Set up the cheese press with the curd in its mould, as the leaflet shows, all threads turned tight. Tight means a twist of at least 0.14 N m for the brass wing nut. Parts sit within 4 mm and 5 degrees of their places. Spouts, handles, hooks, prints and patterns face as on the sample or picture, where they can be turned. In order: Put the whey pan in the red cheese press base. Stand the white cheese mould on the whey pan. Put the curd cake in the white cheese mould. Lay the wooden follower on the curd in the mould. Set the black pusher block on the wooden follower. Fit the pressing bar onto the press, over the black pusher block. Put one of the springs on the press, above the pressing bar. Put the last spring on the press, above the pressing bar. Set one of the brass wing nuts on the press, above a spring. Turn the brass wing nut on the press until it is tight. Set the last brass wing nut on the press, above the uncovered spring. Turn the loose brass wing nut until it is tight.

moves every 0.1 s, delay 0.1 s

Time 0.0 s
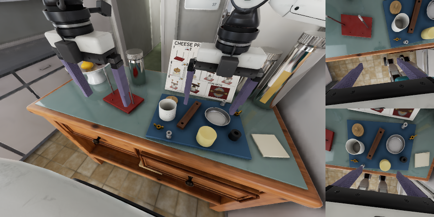C546 R535567315500600500595500468128e593511269 L457560317500600500595500468128e390494283 E519546

hold
B500500502
B500500507
B500500514
B500500522
L499500500 B500500529
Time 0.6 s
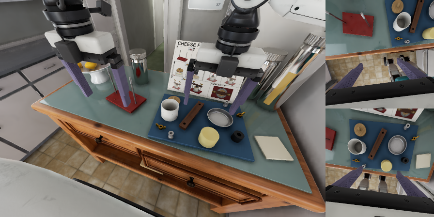C546 R535567315500600500595500468128e594512268 L457560317500600500595500469128e390494284 E519546

R499500500 B500500535
B500500542
B500500548
B500500554
B500500559
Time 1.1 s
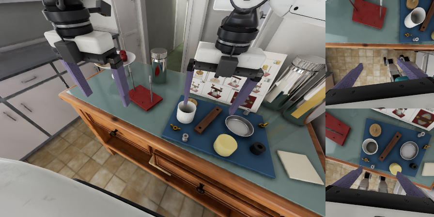C546 R535567315500600500595500468128e594511267 L457560317500600500595500469128e391494285 E519546

B500500564
R499500500 L499500500 B500500568
B500500572
B500500575
L500500499 B500500578
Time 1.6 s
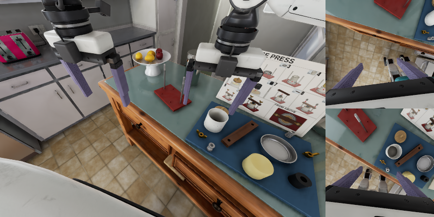C546 R535567315500600500595500468128e595511266 L457560317500600500595500469128e392494286 E519546

B500500580
B500500582
B500500583
B500500583
B500500583
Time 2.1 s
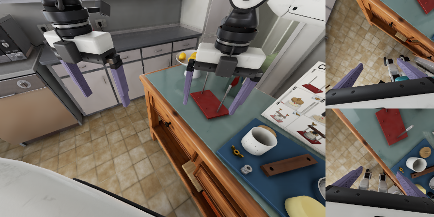C546 R535567315500600500595500468128e595511266 L457560316500600500595500469128e392494286 E519546

B500500582
B500500580
B500500577
B500500575
B500500572
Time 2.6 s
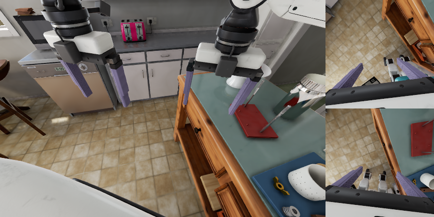C546 R535567315500600500595500468128e594511266 L457560316500600500595500469128e391494286 E519546

B500500568
B500500563
B500500558
B500500552
B500500547
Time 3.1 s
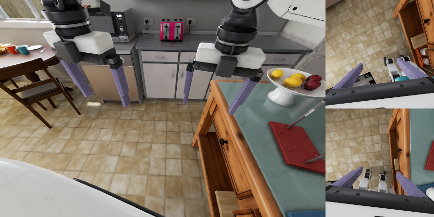C546 R535567315500600500595500468128e594511267 L457560316500600500595500469128e391494285 E519546

R501500500 B500500541
L501500500 B500500534
B500500528
B500500521
B500500514
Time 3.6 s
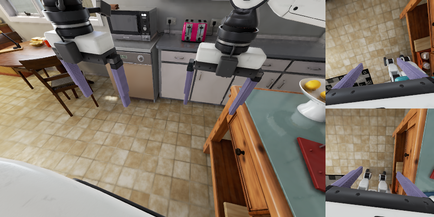C546 R535567315500600500595500468128e594511268 L457560316500600500595500469128e390494284 E519546

R501500500 L501500501
B504500501
B512500500
B523500500
B534500500
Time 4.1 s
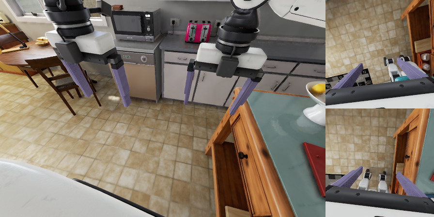C545 R535567315500600500595500469128e593512268 L457560317500600500595500468128e390494283 E519546

B544500500
B552500500
B558500500
B563500500
B565500500
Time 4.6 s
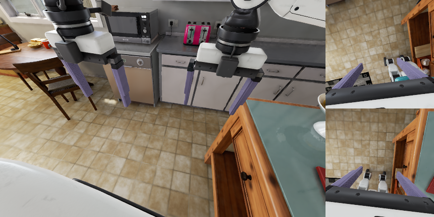C546 R535567315500600500595500468128e592512265 L457560317500600500595500469128e389494280 E519546

B565500500
B564500500
B561500500
B555500501
B548500501
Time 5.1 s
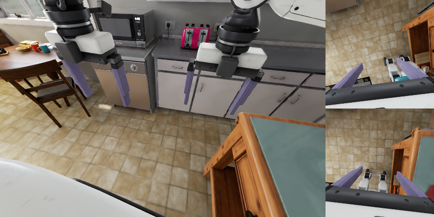C546 R535567315500600500595500468128e592511265 L457560317500600500595500469128e389494280 E519546

B540500500
B530500499
B520500500
L499499498 B509500500
B501500497
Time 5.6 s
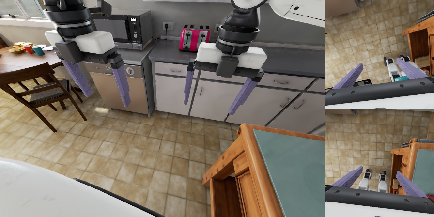C546 R535567315500600500595500468128e593512268 L457560317500600500595500469128e390494282 E519546

B499500490
B500500482
B500500474
L501500501 B500500466
R501499499 B501500458
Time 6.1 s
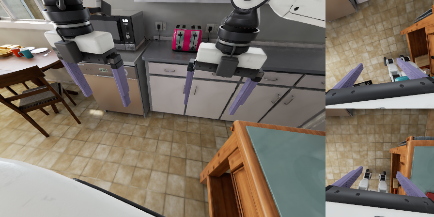C546 R535567315500600500595500468128e593511270 L457560317500600500595500469128e389494281 E519546

L501500500 B501500451
B500500444
B500500439
R500500499 B500500434
L501500500 B500500429
